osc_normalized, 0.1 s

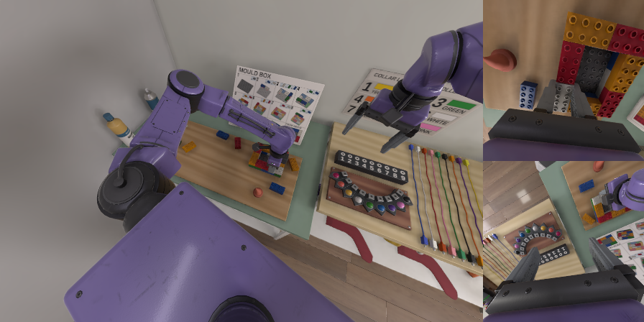R 537 -56 355, 0 0 -100, 0 100 0, 94. L 467 146 58, 0 0 -100, 96 27 0, 31. Base. Head 38 59. Camera 102 42 703, 40 31 -86, 61 -79 0

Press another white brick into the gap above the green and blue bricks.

[0.000, 0.000, 0.000, 0.000, 0.000, 0.000, -1.00, 0.000, -0.001, -0.020, 0.010, 0.006, 0.000, 1.00, 0.000, 0.000, 0.002, 0.000, 0.000]
